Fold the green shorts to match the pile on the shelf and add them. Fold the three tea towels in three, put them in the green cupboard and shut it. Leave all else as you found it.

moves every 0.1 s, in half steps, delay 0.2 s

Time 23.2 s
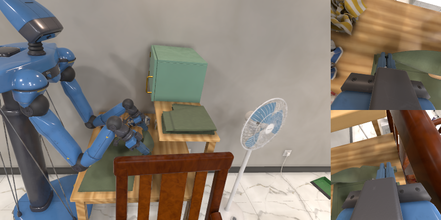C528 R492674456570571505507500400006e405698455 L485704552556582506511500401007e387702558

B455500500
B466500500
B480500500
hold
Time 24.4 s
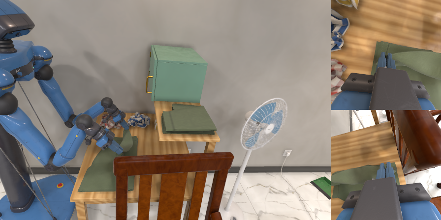C528 R462673453571571505507500400006e376698452 L455703549557582506511500401007e358702555

hold
hold
hold
hold
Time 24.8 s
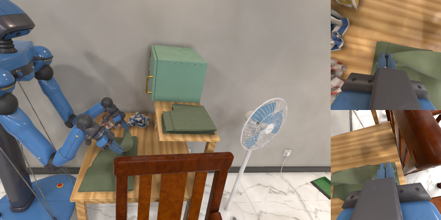C528 R462674453571571505507500400006e376698452 L456703549557582506511500401007e358702555

hold
hold
hold
hold
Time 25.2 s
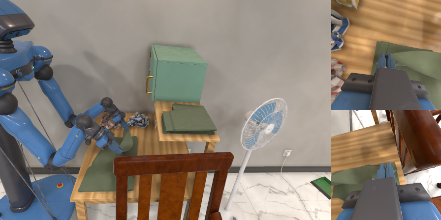C528 R462674453571571505507500400006e376698452 L455703549557582506511500401007e358702555

hold
R490510499 L496504500
R480522497 L494508498500500498500
R470534496 L490512499500500496500
R462542497500498500500 L486514499502500496500
R458546495 L486516499502500496500
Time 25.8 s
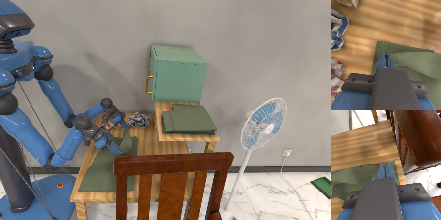C528 R460676453571571505507500400006e373700452 L455704549557582506511500401007e357702555

R458548495 L486518499500500496500
R460548497500498502500 L486518499500500496500
R460548497 L486518499502500496500
R460548495 L488518499502500496500
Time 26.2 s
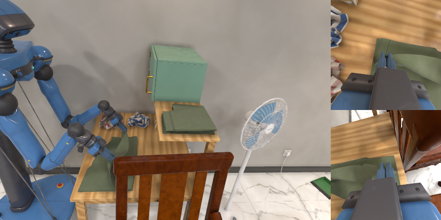C528 R450688452570571506508500400006e355707452 L452708549560580506511500401007e349705556

R458548495 L488518497500500496500
R458546495500498500500 L486516497500500496500
R460548497 L486516499502500496500
R460548497 L486518499502500496500
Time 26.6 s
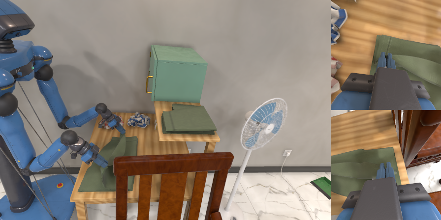C528 R442697451570571506508500400006e343710453 L449712548562578507511500401007e345707557

R458548495 L488518499500500496500
R458548495500498502500 L486518499500500496500
R460546497 L486516499500500496500
R468538496 L490514499500500496500
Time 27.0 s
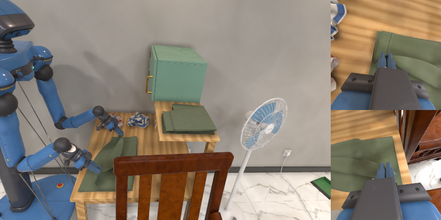C528 R433708450570571507509500400006e326710454 L446716548565576507511500401007e339708557

R478526498 L494510498
R490514499
hold
R500500500 L500500500
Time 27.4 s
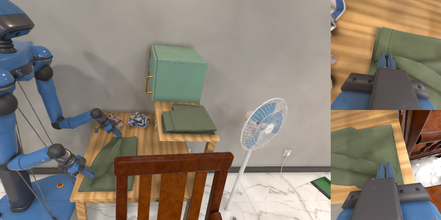C528 R426717449569572507510500401006e314709457 L444719548567574507511500401007e334709558

hold
hold
R500498500500500500509 L500498500500500500509
hold
R500500500
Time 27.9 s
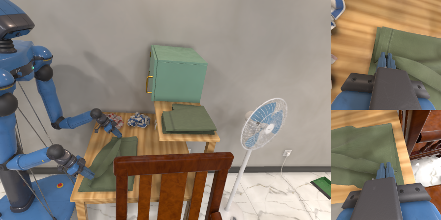C528 R425717449569572507510500401006e313708457 L444719548566574507511500401007e334709558

L500500500
hold
hold
L500500500500500500497
